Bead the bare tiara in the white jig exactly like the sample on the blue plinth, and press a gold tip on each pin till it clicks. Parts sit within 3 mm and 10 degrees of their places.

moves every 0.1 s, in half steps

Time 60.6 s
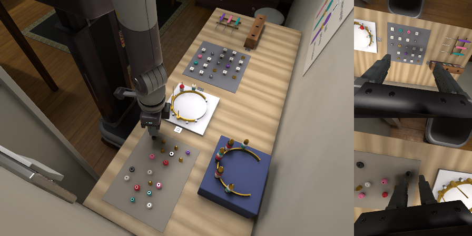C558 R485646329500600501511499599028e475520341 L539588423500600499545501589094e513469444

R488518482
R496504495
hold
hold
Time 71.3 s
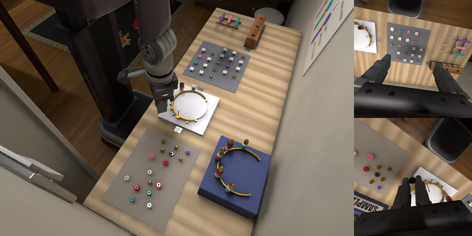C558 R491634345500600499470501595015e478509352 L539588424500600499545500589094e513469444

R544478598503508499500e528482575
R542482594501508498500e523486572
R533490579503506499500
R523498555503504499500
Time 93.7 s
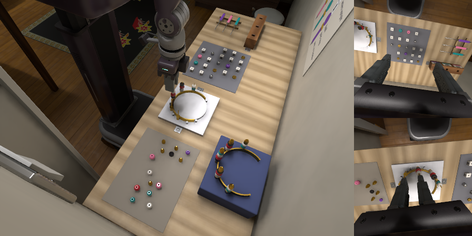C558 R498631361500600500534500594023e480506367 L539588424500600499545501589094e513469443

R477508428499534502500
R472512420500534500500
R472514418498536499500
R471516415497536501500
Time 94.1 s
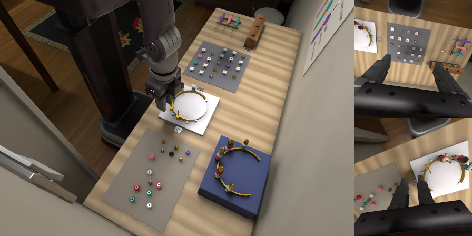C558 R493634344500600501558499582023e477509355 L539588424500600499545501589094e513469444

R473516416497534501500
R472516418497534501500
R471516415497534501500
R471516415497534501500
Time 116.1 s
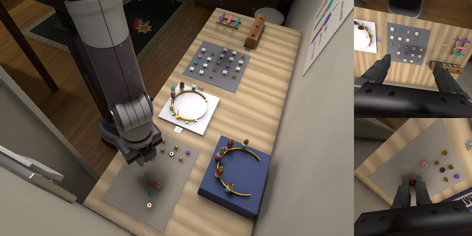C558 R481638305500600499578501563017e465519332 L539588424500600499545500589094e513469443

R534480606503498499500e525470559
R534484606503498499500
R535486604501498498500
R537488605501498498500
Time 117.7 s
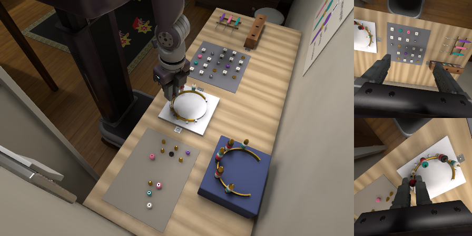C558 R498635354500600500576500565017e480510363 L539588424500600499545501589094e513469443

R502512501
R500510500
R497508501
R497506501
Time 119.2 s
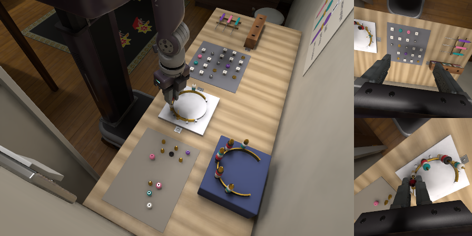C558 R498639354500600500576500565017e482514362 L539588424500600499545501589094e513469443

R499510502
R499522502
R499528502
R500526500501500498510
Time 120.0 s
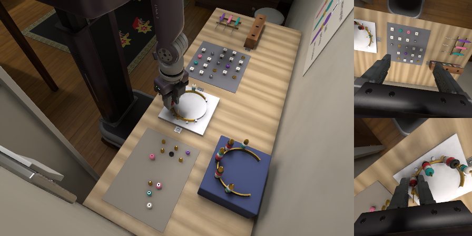C558 R498645354500600500576500565025e484520361 L539588424500600499545501589094e513469443

R499480502
R499462502e482468509
R499450502500504500500
R497448498501510503500
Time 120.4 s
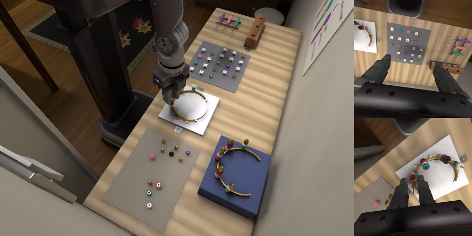C558 R498637354500600500577500564025e480514362 L539588424500600499545501589094e514469443

R496464485501516503500
R494484467500520500500
R488500440500522500500
R482510420500524500500
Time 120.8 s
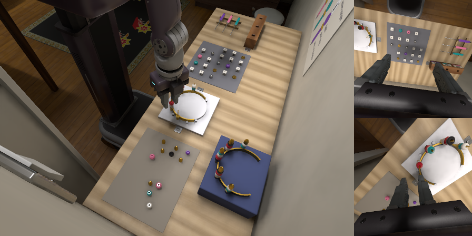C558 R496635345500600501586500551025e478510358 L539588424500600499545501589094e514469443

R479516408500524500500
R477516402497522501500
R477518402497522501500
R477518402497524501500
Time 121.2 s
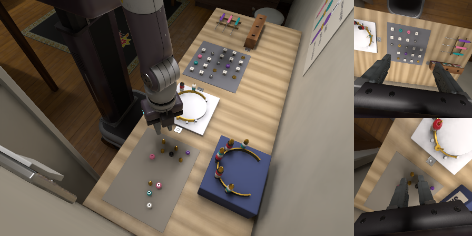C558 R492639324500600501594499535025e474516345 L539588424500600499545501589094e513469443

R477518402497524501500
R477520402497524501500
R477520402499524502500
R480520402497522501500
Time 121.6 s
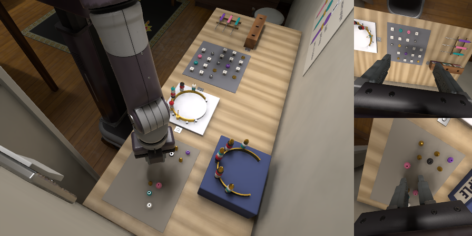C558 R488643302500600501598500518025e469524332 L539588424500600499545501589094e513469443

R480520406497522501500
R479518410497522501500
R484514428497518501500
R488508450497514501500
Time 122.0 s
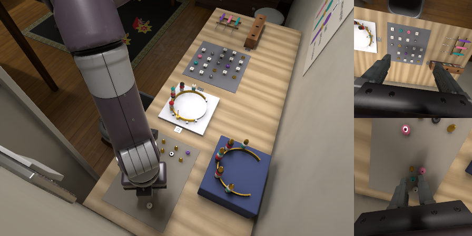C558 R484647285500600501600500504025e466534323 L539588423500600499545501589094e513469443

R494502477
R497500493497502501500
hold
hold
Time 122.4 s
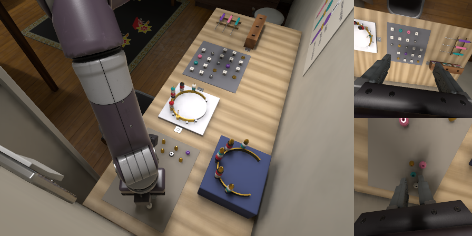C558 R484648283500600500600500502025e465536322 L539588424500600499545501589094e513469443

hold
hold
R501496503
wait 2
R501498503
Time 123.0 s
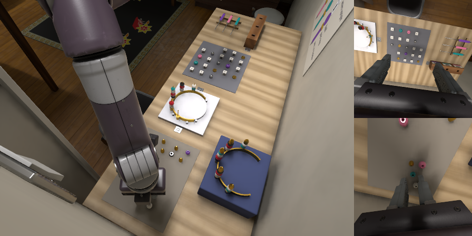C558 R484648283500600500600500502025e465536322 L539588424500600499545501589094e513469443

hold
hold
R499510504
R499522504
R501526503
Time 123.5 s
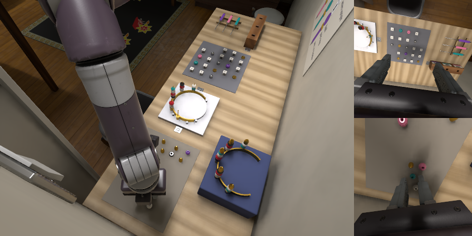C558 R484650283500600500600500502025e466538322 L539588424500600499545501589094e513469443

R499524502
R499518502
R499508502
hold
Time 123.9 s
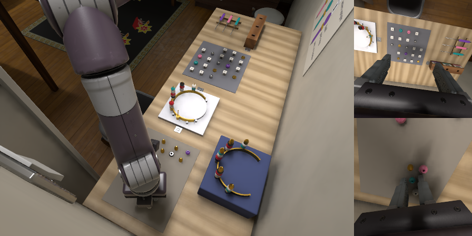C558 R484655283500600500600500502025e466542321 L539588423500600499545501589094e513469443

R499500504
R501498503500500500484
R499498502
hold
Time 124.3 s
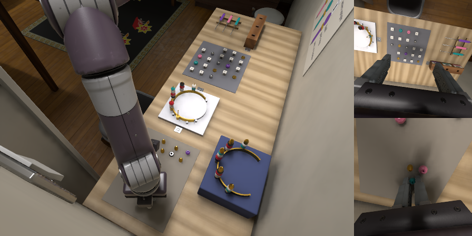C558 R484655283500600500600500502013e466542321 L539588424500600499545501589094e513469443

hold
R499494502500500500494
R501478503
R499460504
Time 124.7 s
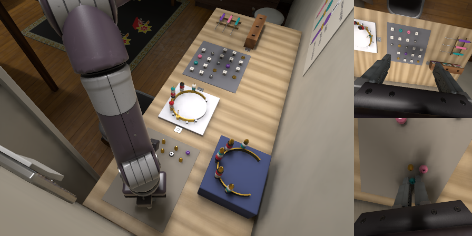C558 R484653283500600500600500502013e466541322 L539588423500600499545501589094e513469443

R499448502500494500500e496460509 Le499500502
R499444504500488500500e497460512 Le499504502
R505456521500480500500
R512470540502474501500
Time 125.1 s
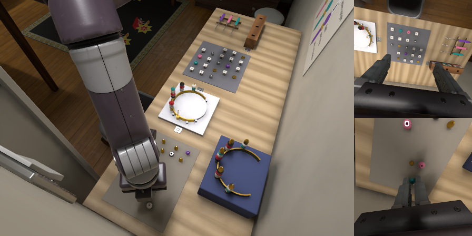C558 R485643284500600499599500511013e465531324 L539588424500600499545500589094e513469444

R521478565502472501500
R529480585500472500500
R532482595500472500500
R531484599503472499500
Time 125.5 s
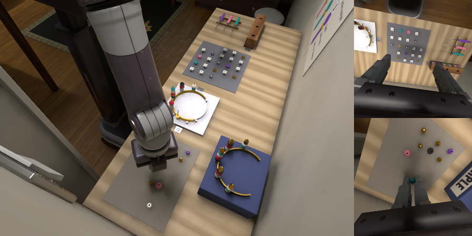C558 R490639301500600499595501531013e470522333 L539588424500600499545500589094e513469443

R531488599503472499500
R531490599503472499500
R531492599503472499500
R533494600503472499500
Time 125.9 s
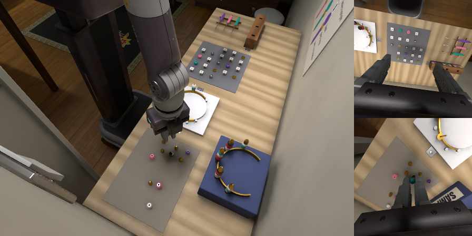C558 R496637319500600499588501548013e476516344 L539588424500600499545500589094e513469443

R533496598503472499500
R530498591501474498500
R522502574501478498500
R515504552503484499500
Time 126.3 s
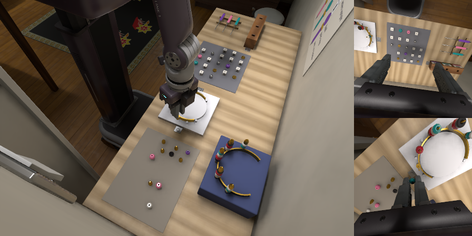C558 R503636339500600499576501565013e481514355 L539588424500600499545501589094e513469443

R508504527503492499500
hold
hold
hold
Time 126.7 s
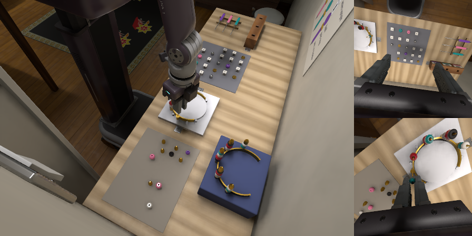C558 R504637344500600500572500569013e482515357 L539588424500600499545501589094e513469443

R499504502
R498510503
R499512502
R500510500
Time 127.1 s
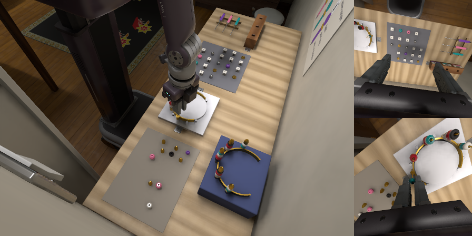C558 R504639344500600500573500569013e483516356 L539588424500600499545501589094e513469444

R499508502
R498506503
R499506502e495510504 Le502500501
R499506502e496510502
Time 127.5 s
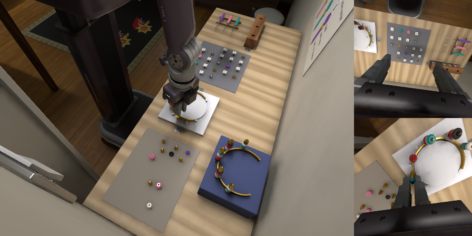C558 R504641344500600500573500569013e483518356 L539588424500600499545501589094e513469444

hold
hold
hold
R498512499
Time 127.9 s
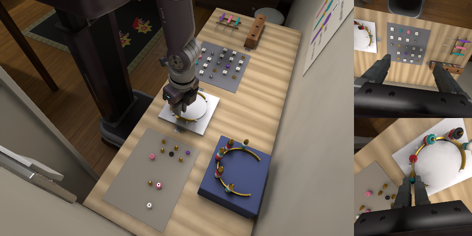C558 R504642344500600500573500569013e483519356 L539588424500600499545501589094e513469443

R498524499
R499530502
R499526502498498499510
R499514502498498499508
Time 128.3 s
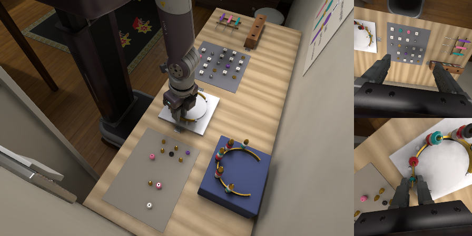C558 R504648344500600500572500569023e485524356 L539588424500600499545501589094e513469443

R499504502
hold
R499494502
R499480502
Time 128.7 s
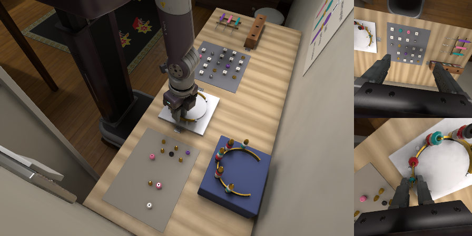C558 R504648344500600500572500569021e485525356 L539588424500600499545501589094e513469443

R497464501
R497450501
R497448501
R495462489
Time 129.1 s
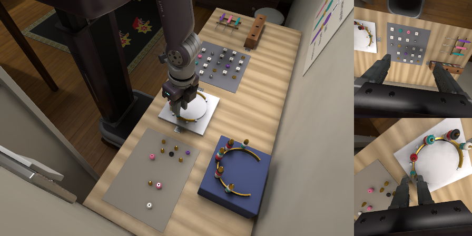C558 R504639344500600500572500569021e482516357 L539588424500600499545501589094e513469443

R490482472
R484496445
R477504424
R472508410
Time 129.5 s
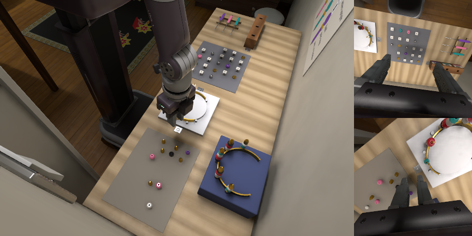C558 R501638331500600500572500569021e479516350 L539588424500600499545501589094e513469443

R470512406500502500504
R469514408
R469514408497500501500
R470514406
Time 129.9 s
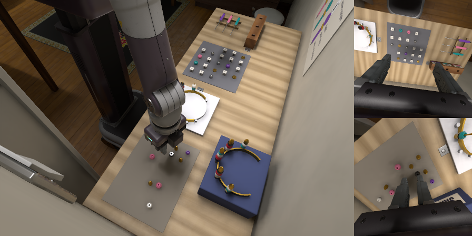C558 R494641310500600501572499569021e474521338 L539588424500600499545501589094e513469444

R471516408
R471516408
R470516406
R470516409
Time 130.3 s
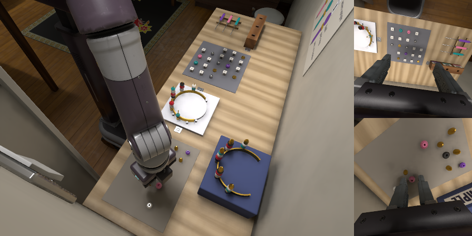C558 R488645290500600501572499569025e469530327 L539588424500600499545501589094e513469444

R473514416e479552466 Le499500497
R480512433
R486508457
R493502478
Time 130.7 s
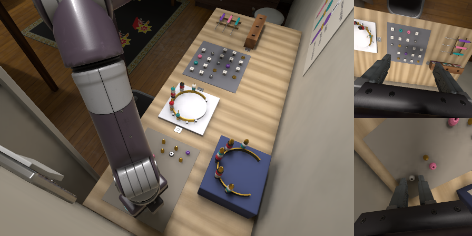C558 R485648277500600501572499569025e465539321 L539588423500600499545501589094e513469444

hold
R499498502
hold
R499500502
